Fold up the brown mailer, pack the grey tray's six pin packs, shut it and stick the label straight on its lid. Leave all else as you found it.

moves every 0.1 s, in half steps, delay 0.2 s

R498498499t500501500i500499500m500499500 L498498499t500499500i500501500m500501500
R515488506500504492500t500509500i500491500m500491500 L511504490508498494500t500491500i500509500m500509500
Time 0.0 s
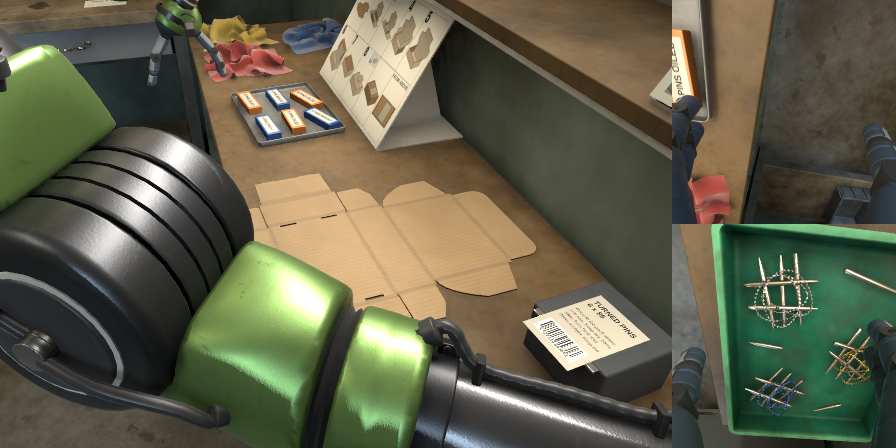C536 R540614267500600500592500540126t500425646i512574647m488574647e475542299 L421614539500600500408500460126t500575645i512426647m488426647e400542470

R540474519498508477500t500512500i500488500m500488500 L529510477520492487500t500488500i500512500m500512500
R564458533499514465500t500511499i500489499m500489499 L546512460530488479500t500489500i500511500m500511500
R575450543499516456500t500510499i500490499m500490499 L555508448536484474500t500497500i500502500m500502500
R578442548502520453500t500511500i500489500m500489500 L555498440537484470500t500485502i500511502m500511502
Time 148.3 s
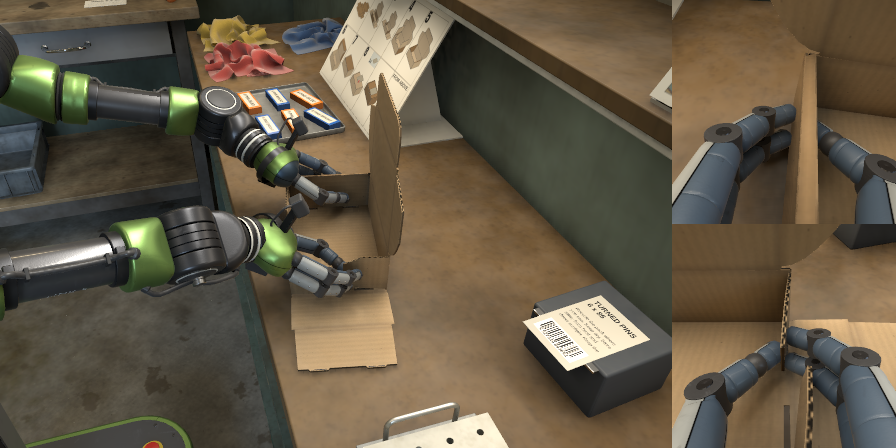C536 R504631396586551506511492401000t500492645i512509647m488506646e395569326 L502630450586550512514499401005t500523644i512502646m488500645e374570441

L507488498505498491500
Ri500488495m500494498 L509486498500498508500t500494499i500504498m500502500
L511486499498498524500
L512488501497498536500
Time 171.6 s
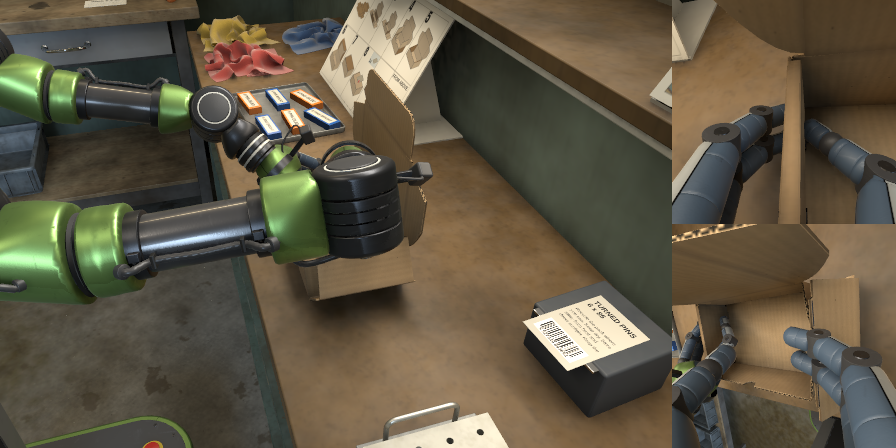C536 R510606392513583555521552417042t500451646i512508647m488512648e421569337 L500631451575557535525524406004t500522644i512500647m488503644e372570440

R529544367506494493500
R535562375506496487500
R537580406505498483500
R531602446503500482500
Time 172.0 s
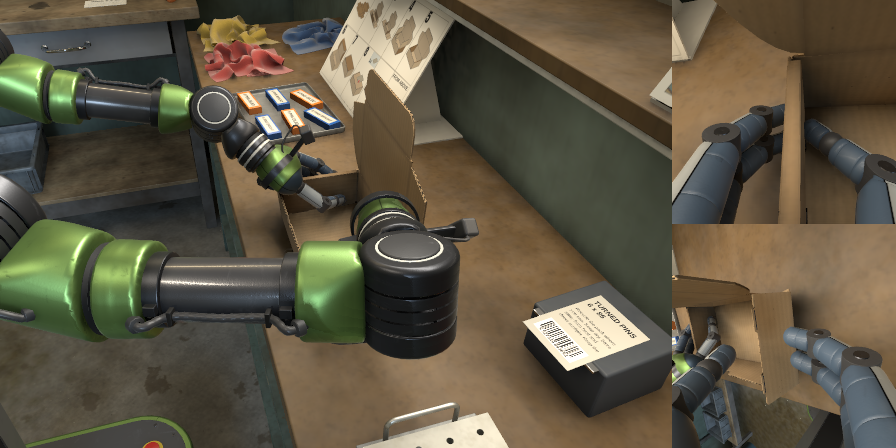C536 R516607370510579560521557421042t500451646i512508647m488512648e429567332 L500631451575557535525524406004t500522644i512499647m488503644e372570440

R518594501505498483500
R506566549507498481500
R496524584509494482500
R494490602509490482500
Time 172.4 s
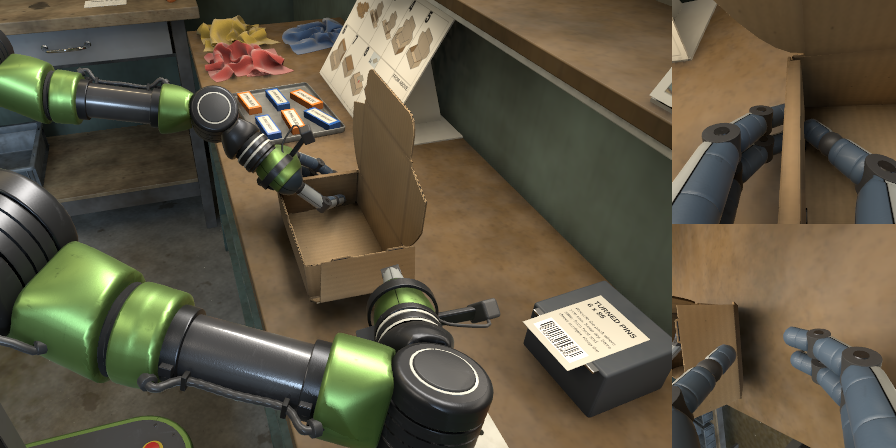C536 R522621359516576563527558423042t500451646i512508647m488512648e437565328 L500631451575557535525524406004t500522644i512499647m488503644e372570440

R492474610509484482500
R490478613509482482500
R481492609505484483500
R469508599494488484500
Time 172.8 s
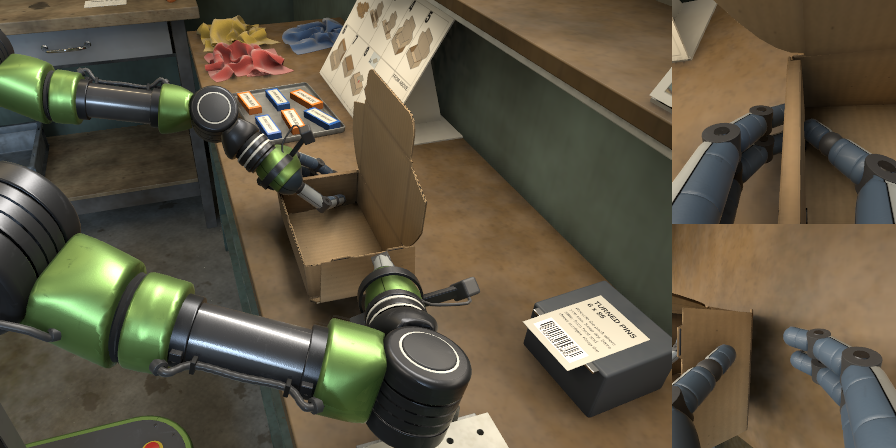C536 R521623373520571567536558427042t500451646i512508647m488512648e436565332 L500631451575557535525524406004t500522644i512499647m488503644e372570440

R463516583482498483500
R467514564472506482500
R476510545466516481500
R485506533464522478500
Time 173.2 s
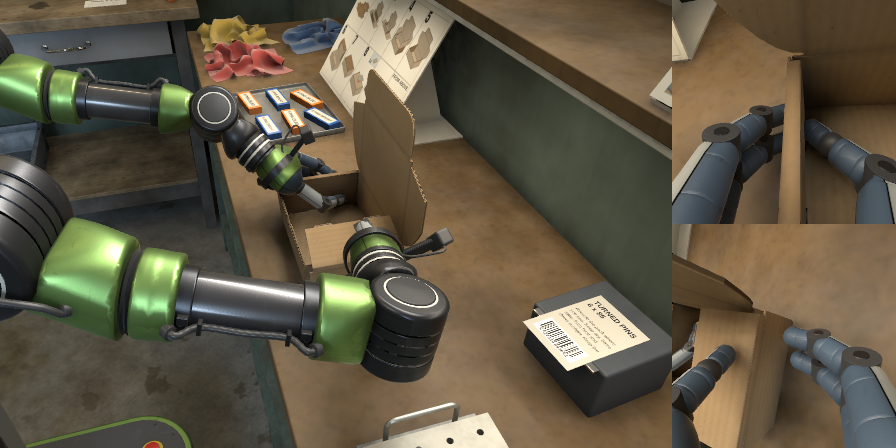C536 R518623389522570568546554430042t500451645i512508647m488512648e432566336 L500631451575557535525524406004t500522644i512499647m488503644e372570440

R491506525463524476500
R497506520464526474500t500501500
R500508515466526472500t500502500
R503512513468528471500t500502501
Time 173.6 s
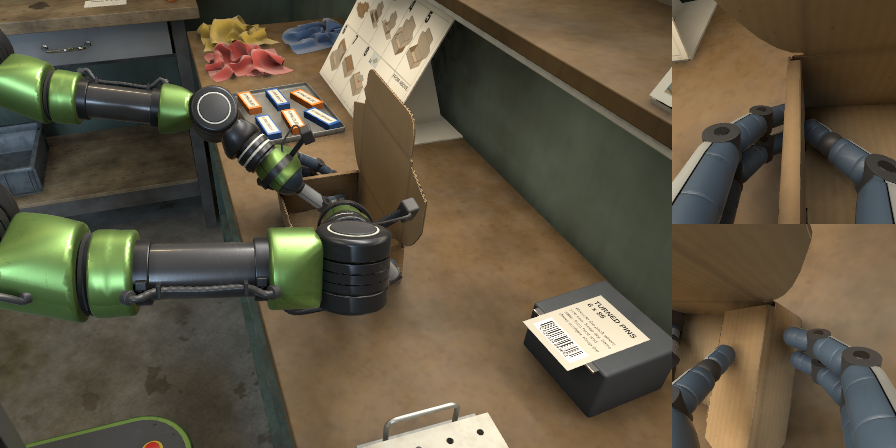C536 R515624395536578551544534417043t500451645i512508647m488512648e420569337 L500631451575557535525524406004t500522644i512500647m488503644e372570440

R504518509471528468500t500503501
R506524510477526463500
R504530507484522460500t500502500i500499500
R505532505489518462500t500500499i500498500
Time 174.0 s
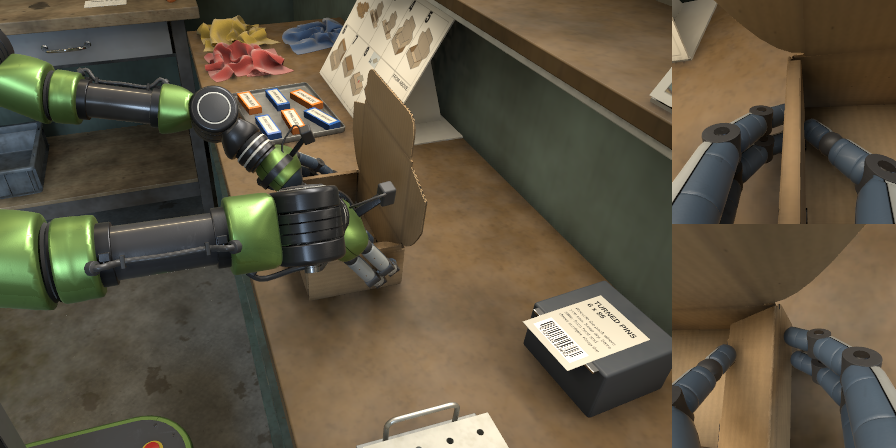C536 R516626397554579530534512407042t500452646i512509647m488512648e411570337 L500631451575557535525524406004t500522644i512500647m488503644e372570440

R503526503495512472500t500499499i500497500
Rt500498499i500496499
R500510500498502491500t500498500
Rt500498500
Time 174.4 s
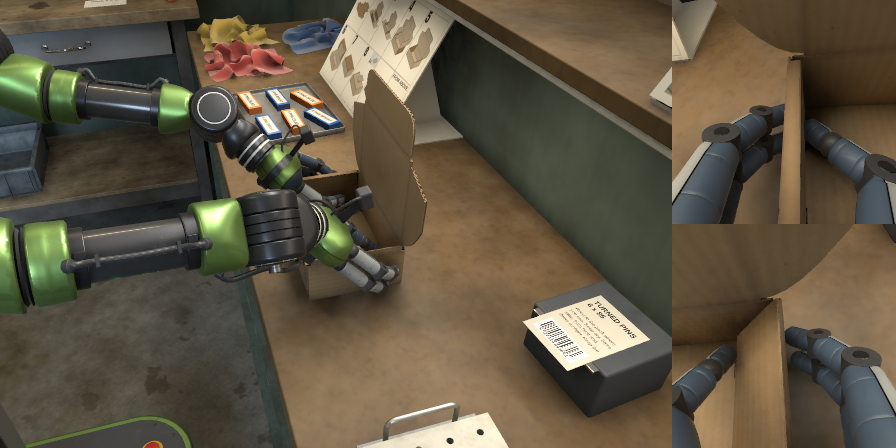C536 R517630397571568518525499403042t500452645i512509647m488512648e406570335 L500631451575557535525524406004t500522644i512500647m488503644e372570440

Rt500500501i500497498
R501500502500500500500
hold
Rt500499500i500501500m500496499
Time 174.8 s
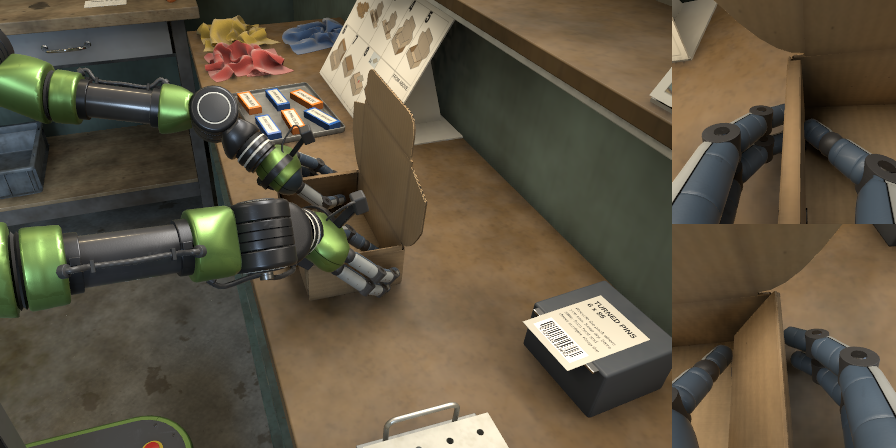C536 R517631397574566517524498403044t500449645i512507647m488512648e406570335 L500631451575557535525524406004t500522644i512500647m488503644e372570440

R500498500t500501500i500499500m500496498
R500496500t500515499i500490495m500487494
R500494500t500529496i500481490m500481490
Rt500536494i500476487m500478488
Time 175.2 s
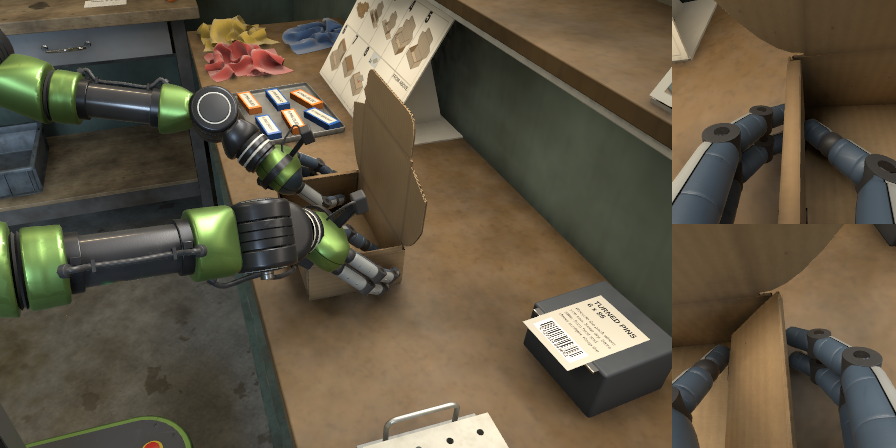C536 R517631398573566517524498403045t500448646i512509647m488510647e406570335 L500631451575557535525524406004t500522644i512500647m488503644e372570440

Rt500524495i500478488m500479488
Rt500523494i500472487m500472487
hold
Ri500474486
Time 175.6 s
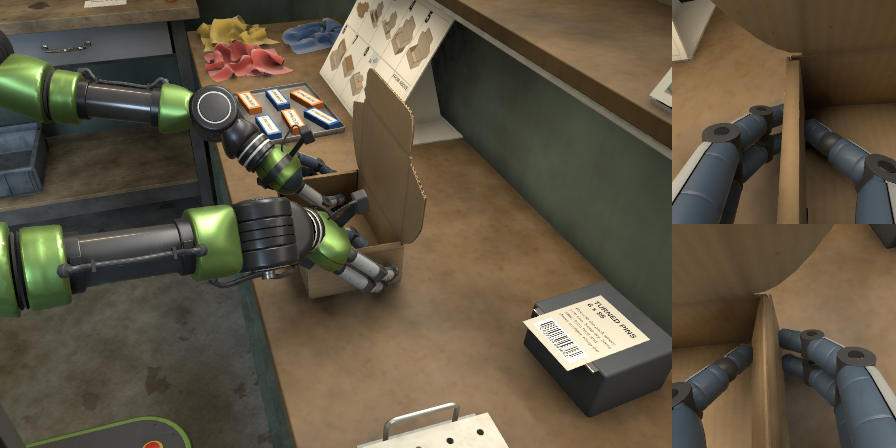C536 R517631397573566516524498403017t500468644i512502644m488503644e406570335 L500631451575557534525523406004t500522644i512499647m488503644e372570440

Rm500475485
Ri500476484
hold
hold
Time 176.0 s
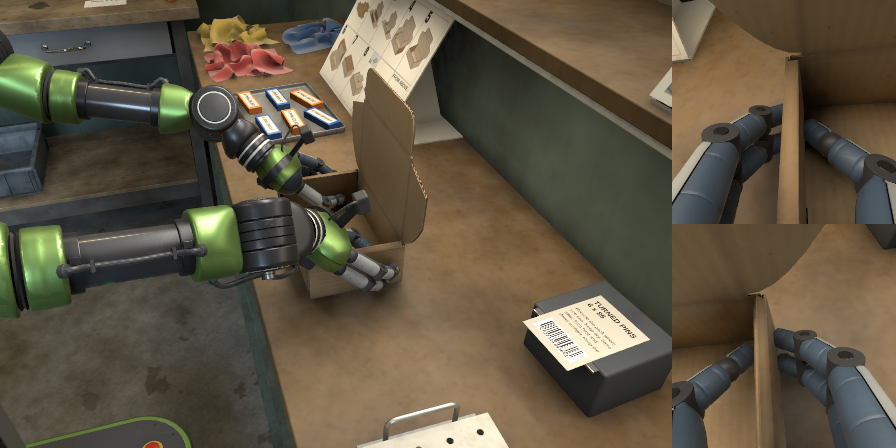C536 R518630396574566516523498403012t500470644i512498646m488499646e406570335 L500631451575557534525524406004t500522644i512499647m488503644e372570440

R497500505494496498500
R497502503486492496500
R498502501481490493500
R498502499477490492500
R496504501475490491500
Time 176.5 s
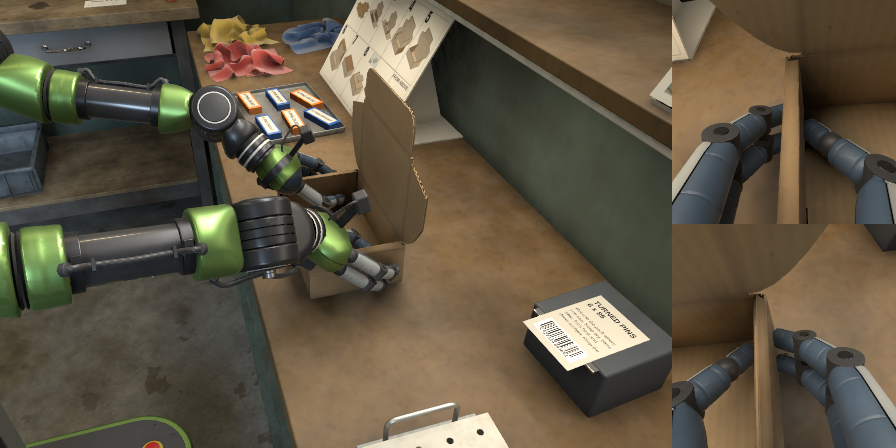C536 R518631396574565515524495403011t500470644i512498645m488498645e406570335 L500631451575557535525524406004t500522644i512499647m488503644e372570440

R496504501476490489500i500477485m500480487
R495506503480492490500
R493508504486494490500m500484489
R493510504492496492500
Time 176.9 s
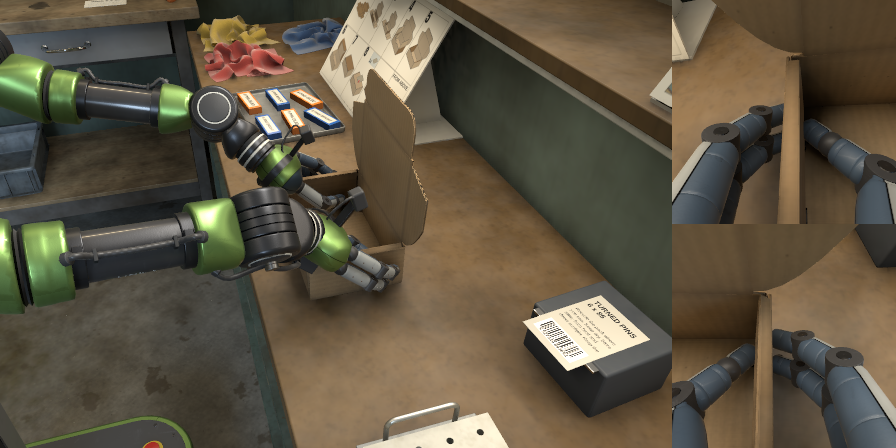C536 R518631396577563511528482406007t500470644i512496645m488493644e406570335 L500631451575557535526524406004t500522644i512499647m488503644e372570440

R491512504496496493500
R491514504i500477484m500486490
R491516504499498496500
hold
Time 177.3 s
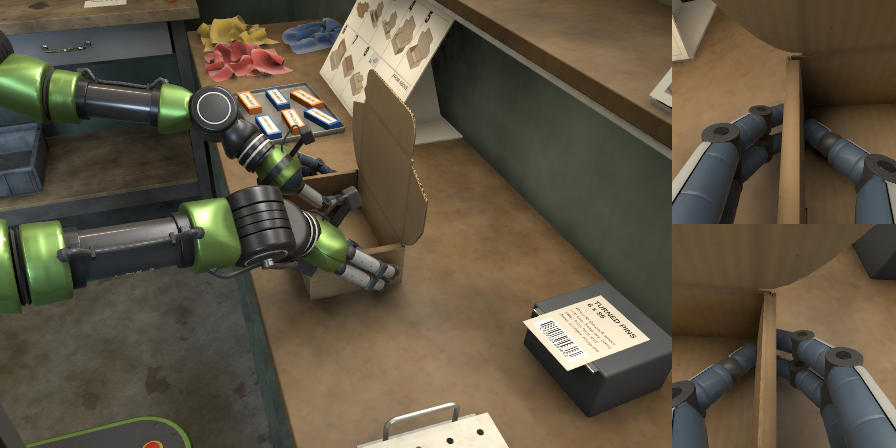C536 R518631395580559509529475408005t500472643i512497645m488492643e406570335 L500631451575557535526524406004t500522644i512499647m488503644e372570440

Rt500519494i500481488
hold
hold
R489518503499500496500
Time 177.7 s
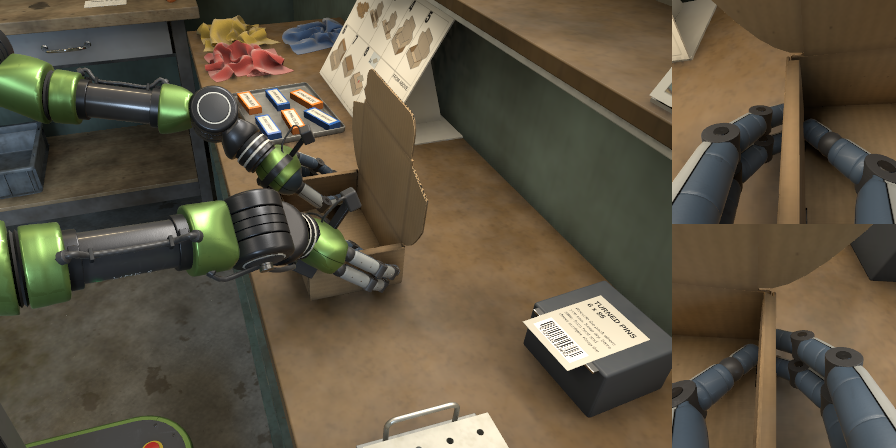C536 R518631395581559509529475407004t500473643i512496645m488492643e406570335 L500631451575557535526524406004t500522644i512499647m488503644e372570440

R487522503498500493500t500513496i500484491m500489493
R485526502499502489500t500509498i500486493m500491495
R483530502499502489500t500506498i500488493m500493496
R483534502499502487500t500504499i500489494m500494497
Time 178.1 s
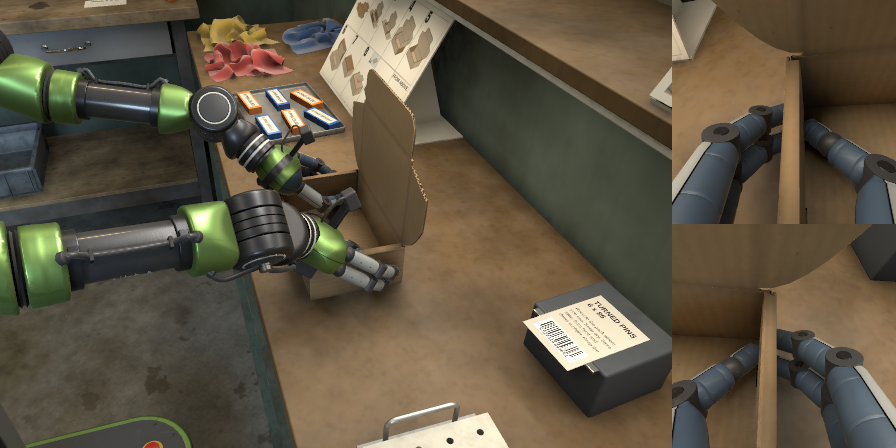C536 R518631395581558510529476407004t500473643i512497645m488492643e406570335 L500631451575557535526524406004t500522644i512499647m488503644e372570440

R481536501t500503499i500490495m500495497
R481536503498500485500t500502500i500491496m500496498
R482536504498500485500t500507499i500492496
Rt500507499m500497498
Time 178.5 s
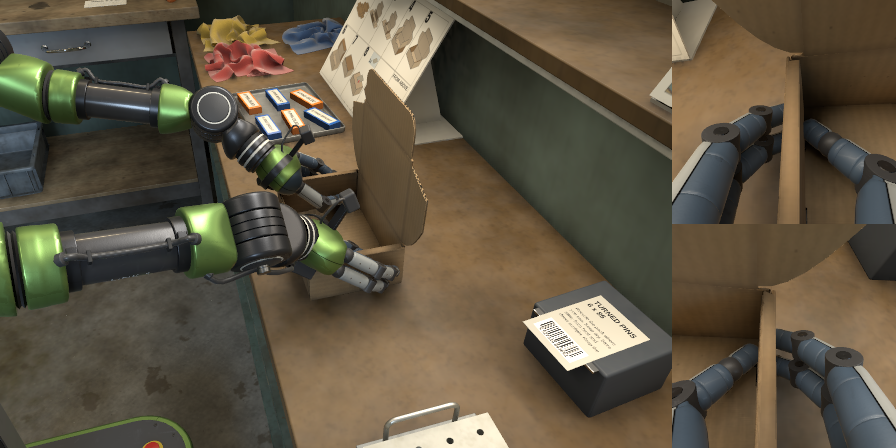C536 R518631395581558509528476407006t500472644i512497645m488493643e406570334 L500631451575557535526524406004t500522644i512499647m488503644e372570440

Rt500506499i500493496
hold
hold
R484534504495498480500t500508498i500492495m500496498
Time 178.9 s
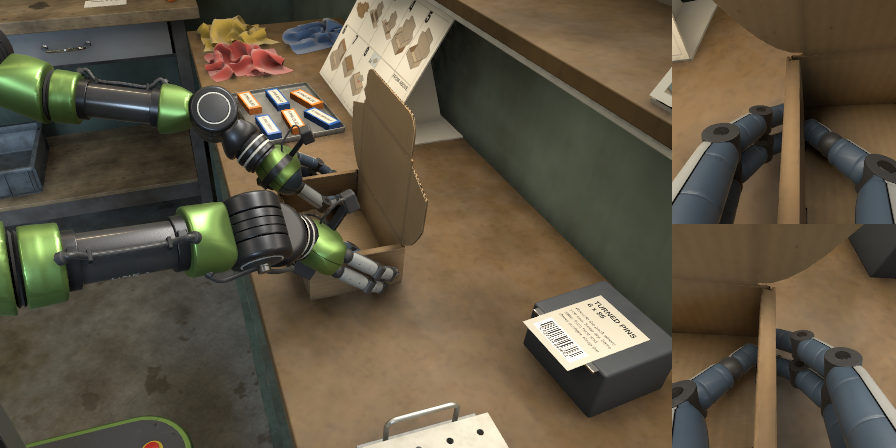C536 R518632395580559509528476407006t500472644i512497645m488493643e406570335 L500631451575557535526524406004t500522644i512499647m488503644e372570440

R486532505489498478500i500491495
R486534507485496477500
R486534507483496477500t500509498m500496498
R486536507485496477500
R484538506487496478500
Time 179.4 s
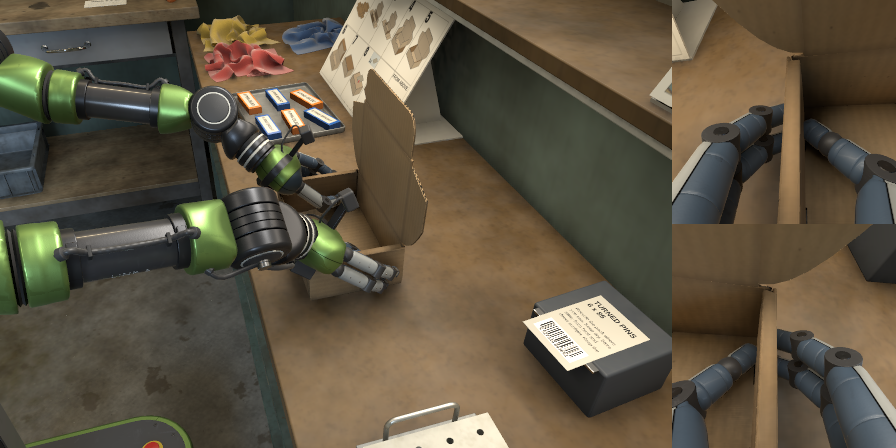C536 R518631395582557507528471409006t500471644i512496645m488492643e406570335 L500631451575557535526524406004t500522644i512499647m488503644e372570440

R484540506489498480500
hold
hold
hold
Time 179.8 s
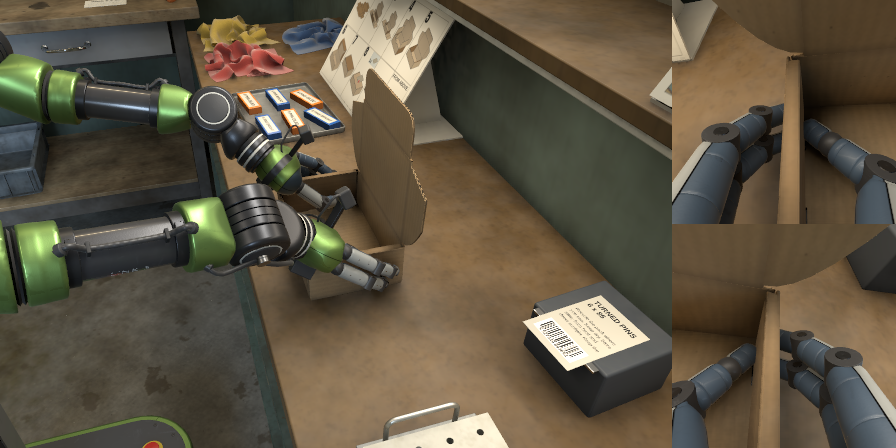C536 R518631395583555506529466410006t500470644i512497645m488491642e406570335 L500631451575556535526524406004t500522644i512499647m488503644e372570440

hold
R482546506493500488500
R482550506492500490500
R481552503494500492500
R481552503494500492500
R481552503
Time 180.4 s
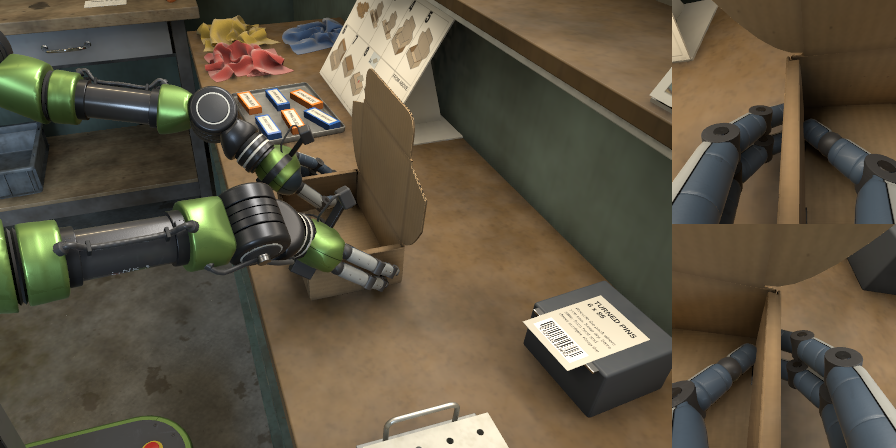C536 R518631395583556506529466411006t500471644i512497645m488491642e406570335 L500631451575556535526524406004t500522644i512499647m488503644e372570440

hold
hold
R481552501
R482554499t500514496i500486492m500492495
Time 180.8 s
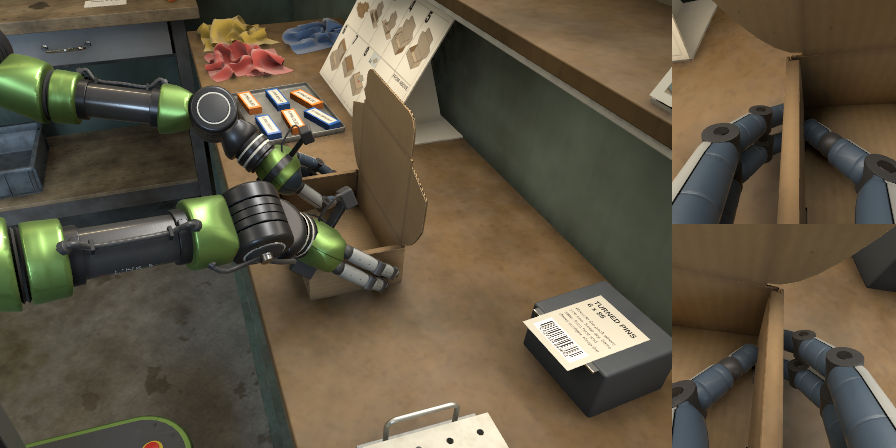C536 R518631395582557507531466411006t500472644i512498646m488492643e407570335 L500631451575557535526524406004t500522644i512499647m488503644e372570440

R482556497t500516495i500485491
R482558497493502486500m500491494
hold
Rm500492495
R482560499
hold
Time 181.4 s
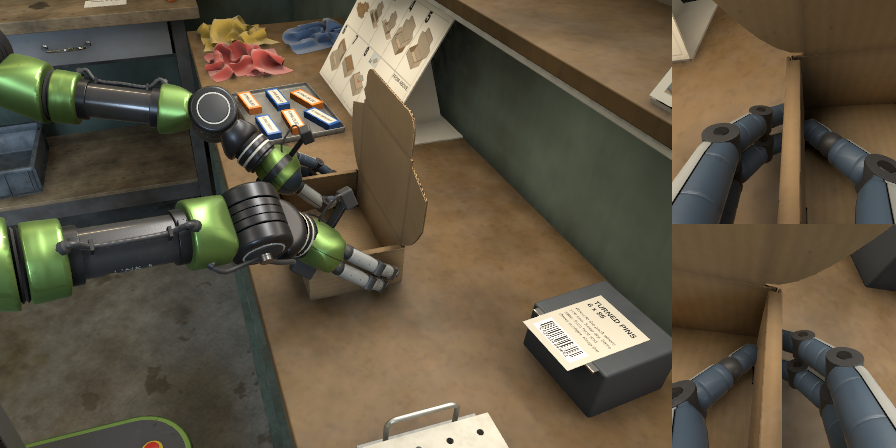C536 R518631395582557506530467411005t500472644i512497645m488491642e407570335 L500631451575557535526524406004t500522644i512499647m488503644e372570440

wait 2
R479562501487496488500
R479562501480496489500
R477564500476494489500
R478564498475496491500
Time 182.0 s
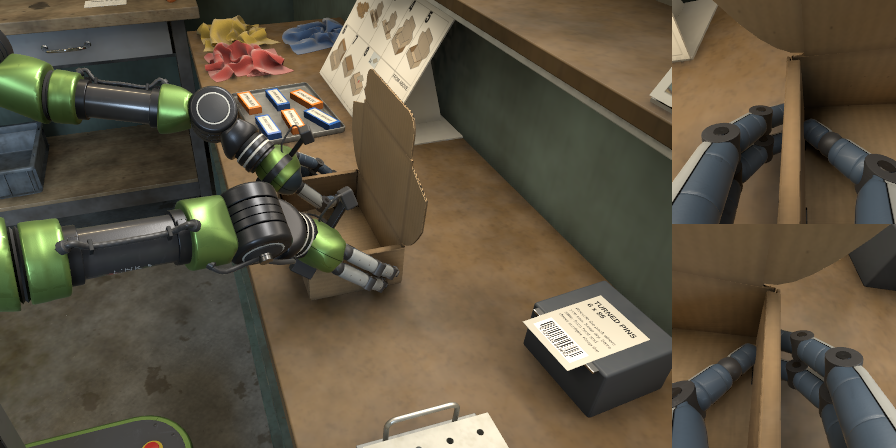C536 R518631395582557505529466411005t500471644i512496645m488490642e407570335 L500631451575557535526524406004t500522644i512499647m488503644e373570440

hold
R476564496
R479564494486504490500
hold
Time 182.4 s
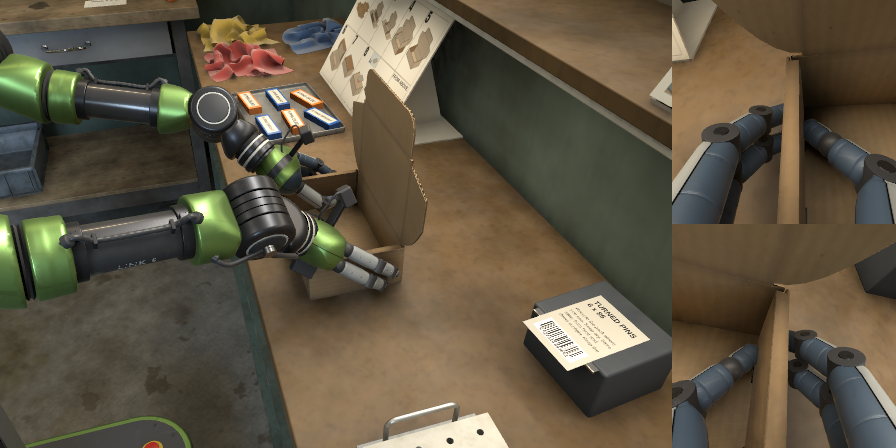C536 R518631396582557505533461414006t500473643i512499646m488491642e407570335 L500631451575557535526524406004t500522644i512499647m488503644e372570440

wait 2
R479564492t500512497i500484492m500493496
R480564490489506489500t500508498i500487494m500496498
R482566491489506487500t500505499i500489495m500498499
R482566489t500503500i500491496m500499500
R482566489489504487500t500502500i500492497m500501500
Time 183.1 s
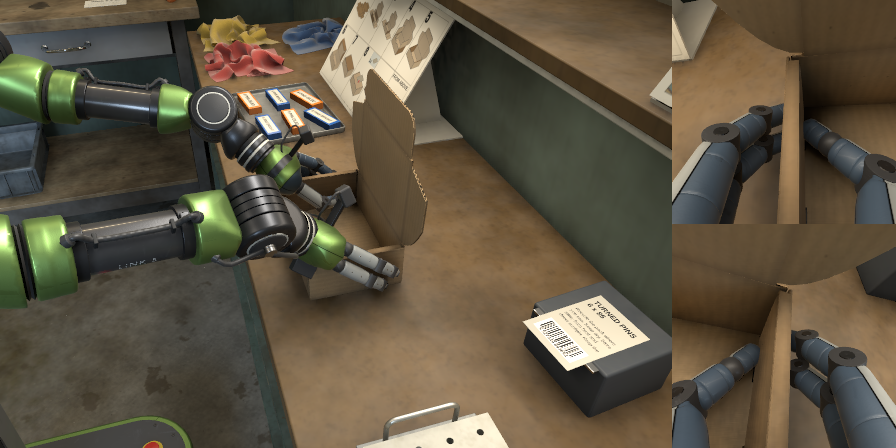C536 R518631396582557506534460415006t500473644i512500646m488492643e408570335 L500631451575557535526524406004t500522644i512499647m488503644e372570440

R482568491489504487500t500501500i500493497
Rt500501500i500494497
Rt500501500i500495498m500502501
Rt500501500
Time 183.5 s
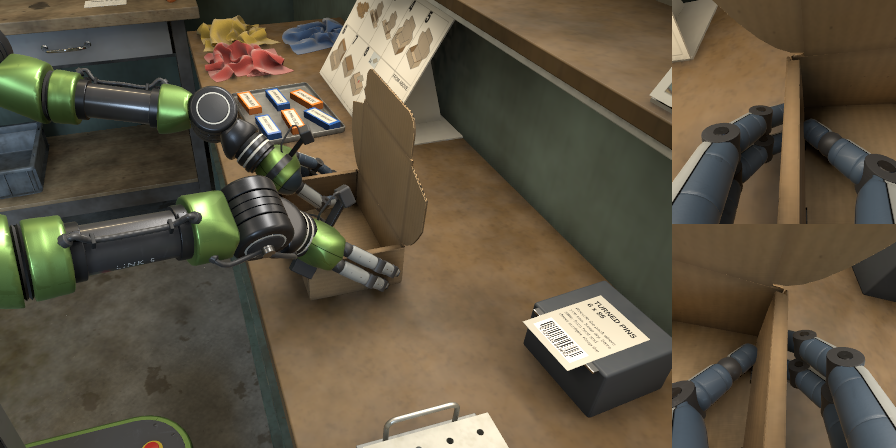C536 R518631395583556505532460414008t500470644i512499646m488493643e407570335 L500631451575557535526524406004t500522644i512499647m488503644e373570440

Ri500496498
hold
R481570493489500489500
Rt500501500
hold
R481568495i500497499
R482556497495500488500t500501501
R485542500499502487500
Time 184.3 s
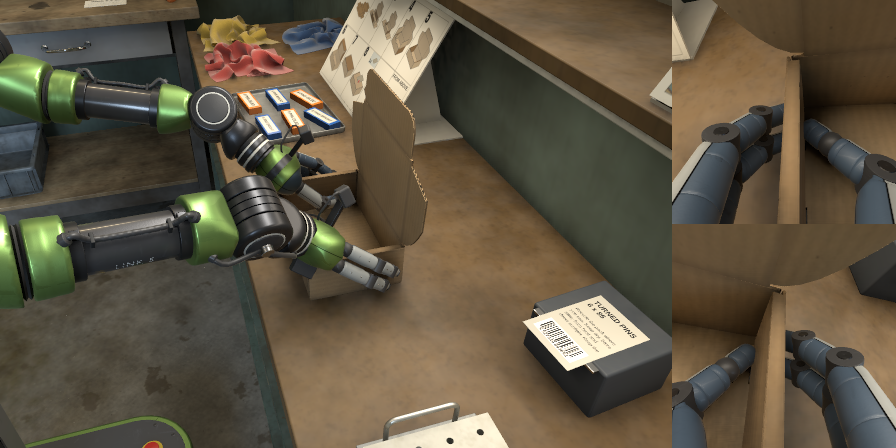C536 R518631395583555504531459414010t500469644i512498646m488494644e407570335 L500631451575557535526524406004t500522644i512499647m488503644e373570440

R487530501504502486500
R491520504506504485500
R493512502509506484500
R497506503510510484500
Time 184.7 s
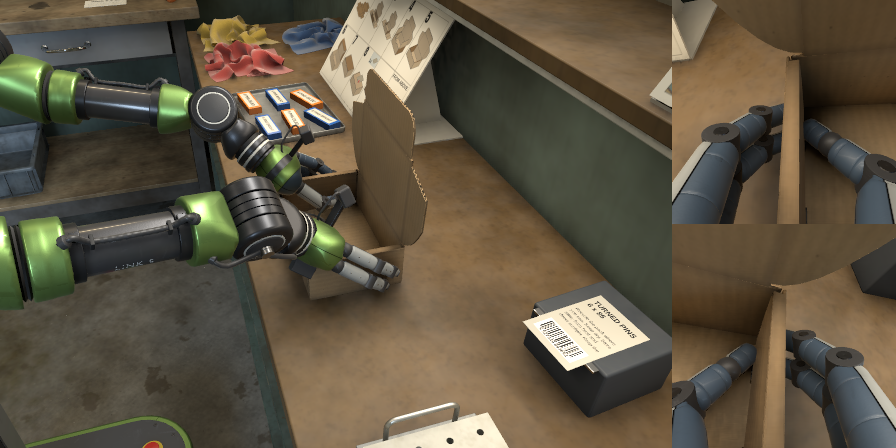C536 R518631395582556505532462413010t500470644i512499646m488494644e407570335 L500631451575557535526524406004t500522644i512499647m488503644e372570440

R499500504505512491500
R502496507496512501500
R502496507489518503500
R502498507487522501500
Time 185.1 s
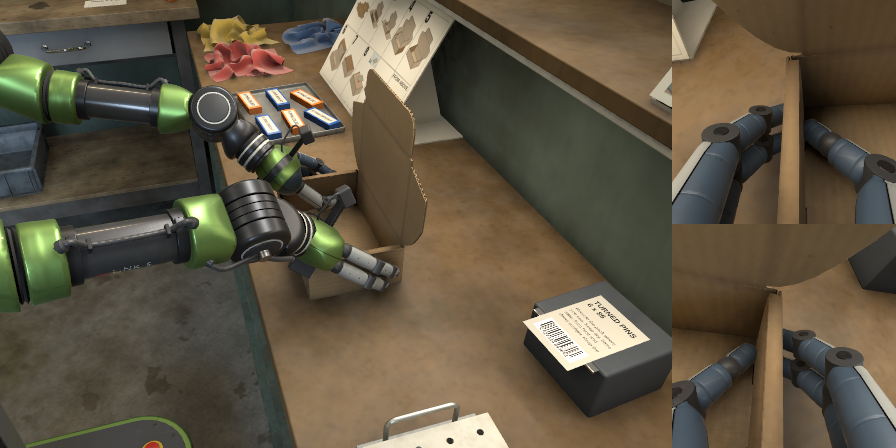C536 R518631395582556505529465411010t500469645i512498646m488494644e406570334 L500631451575557535525524406004t500522644i512499647m488503644e372570440

R500502506491518495500
R499504504496512493500
R499504502500506492500
hold
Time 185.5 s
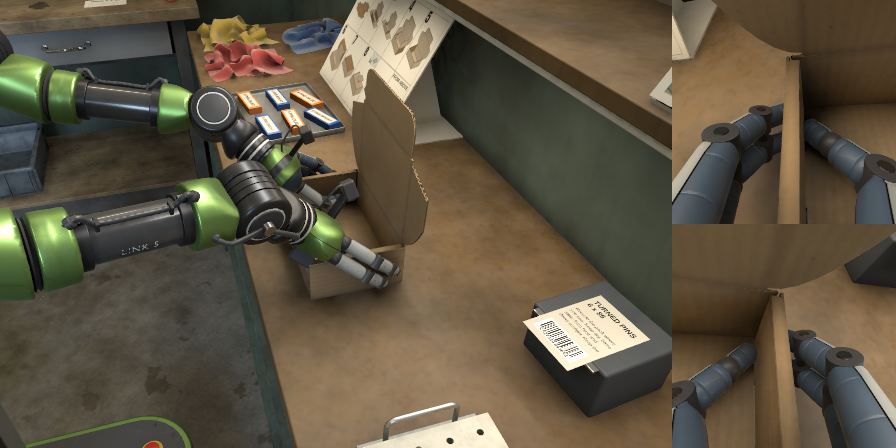C536 R518631396582557494521460411010t500469645i512499647m488494644e408570336 L500631451574557535526524406004t500522644i512499647m488503644e372570440

Rt500499500i500497498m500501501
R499502502t500497500i500498498m500503501
Ri500499499m500503501
Ri500498499
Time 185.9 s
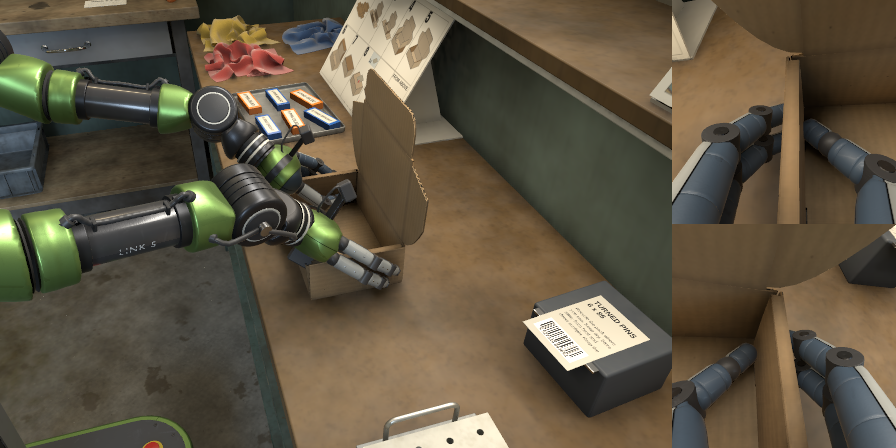C536 R518631396583555492518460410011t500469645i512499646m488495644e407570336 L500631451574557535526524406004t500522644i512499647m488503644e372570440

hold
Rt500501500m500499500
R502496501504498499500t500502500i500496498
R504494501507496498500
R502496501510496492500t500502500i500495498m500498499
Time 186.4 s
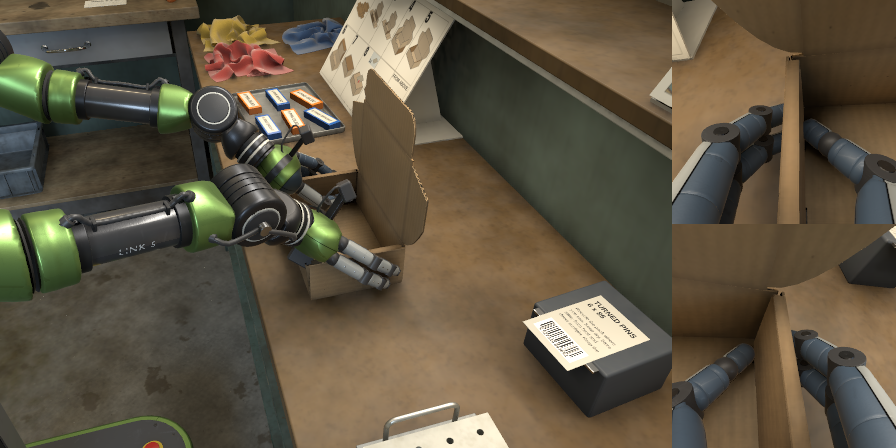C536 R518631396583555492518460410015t500467645i512500647m488497645e407570336 L500631451574557535526524406004t500522644i512499647m488503644e372570440

R500502500512498487500t500503499i500494497
R500502500498502501500t500503499i500494497m500498499 L500500500500500500500
Rm500498499
hold
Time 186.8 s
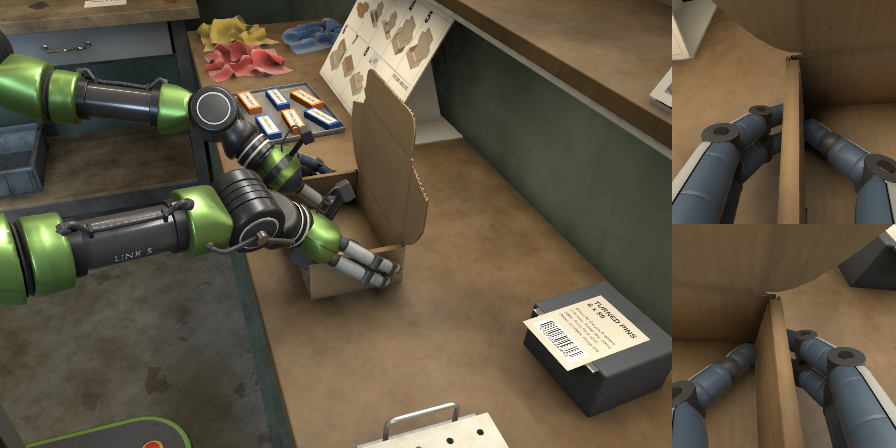C536 R518630396585553496518464409011t500470645i512499646m488496644e406570335 L500631451574557535526524406004t500522644i512499647m488503644e372570440

R498500499497500503500
hold
R494502498501498496500t500503500i500493497m500498499 L495506497503500495500t500485495i500515492m500509495
R492508498508498486500t500504499m500497498 L489516493505502491500t500487496i500514493m500507496
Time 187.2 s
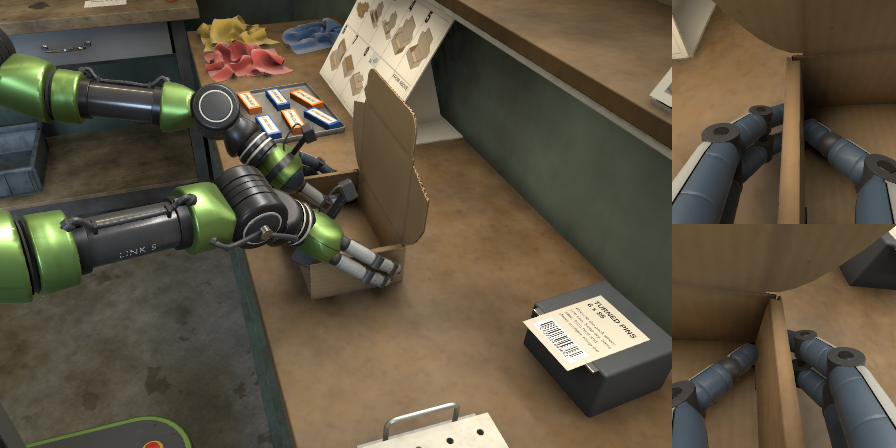C536 R518630396584555494518462409009t500471644i512499646m488495644e407570335 L500631452574558535526523406004t500522644i512499647m488503644e372570440

R488514497510498480500t500505499i500492496 L486524490507502488500t500488496i500513493
R486520496510498480500 Lt500489497m500506497
R486524496506498485500i500491495m500496498 Lt500490497i500512494m500506497
R486530496503498488500i500490495
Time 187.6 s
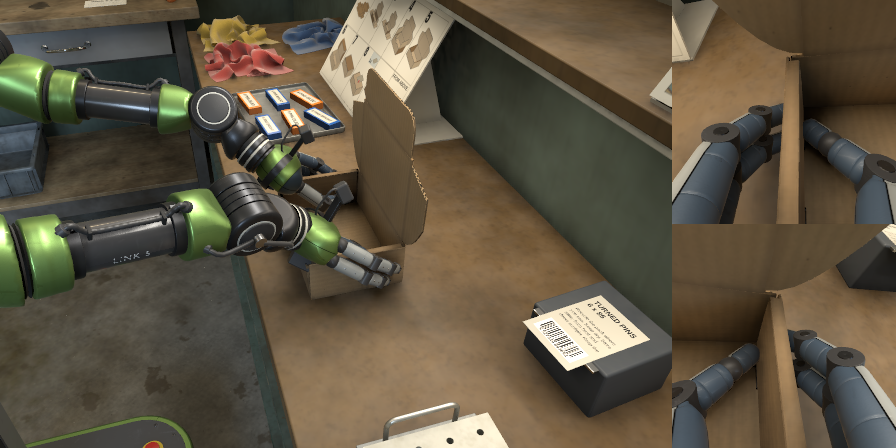C536 R518630396586550496517464408008t500472644i512499646m488494644e406570334 L500631451575556535526524406004t500522644i512498647m488502645e371570440

R485530494503496490500i500491495m500496498 Lt500491497m500505497
hold
Li500511494
hold
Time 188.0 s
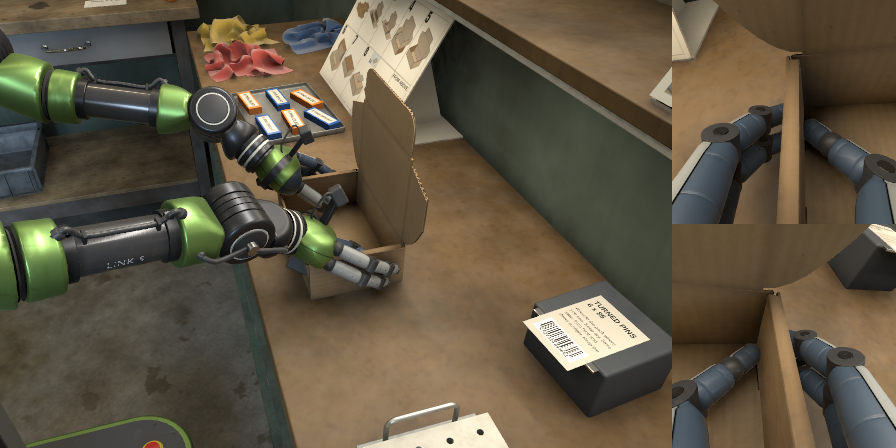C536 R518631396588548495513465407007t500473644i512499646m488495644e406570334 L500631452574557536526524407005t500522644i512498647m488502645e372570440

hold
R490520497508496500500 L490524491
R494508498506496508500
R496500499507496514500
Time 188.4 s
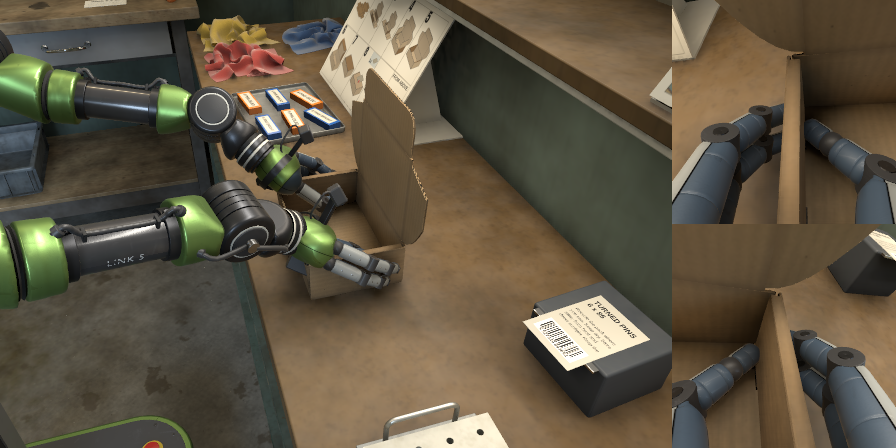C536 R518630396589546495514462409007t500472644i512499646m488494644e406570334 L500631452574557536527524407005t500523644i512499647m488502644e372570440

R498494499506492516500
R502490501505486505500t500505499i500493497 Lt500491498m500504498
R502492501507488498500 Li500511495
R499498502509492490500
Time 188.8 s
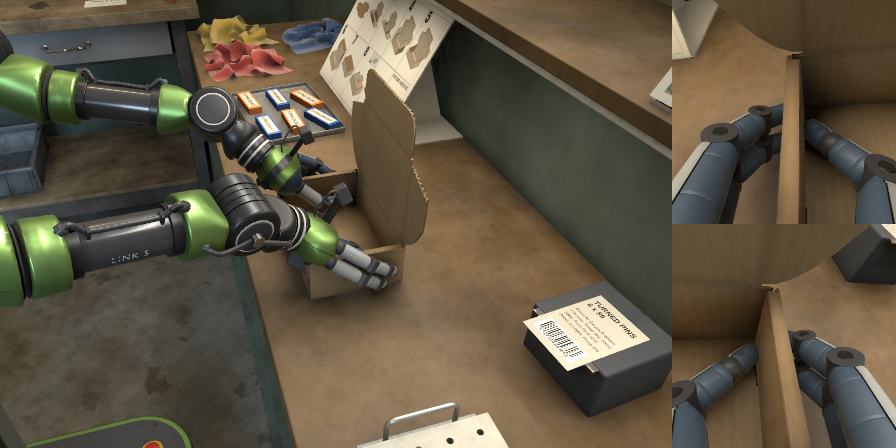C536 R517631396584553494516465408007t500471644i512498646m488494644e406570335 L500631451574557536526524407005t500522644i512498647m488502644e372570440

R498506499508494486500
R494514498508496486500
R492522498506496485500t500504499
R490528497
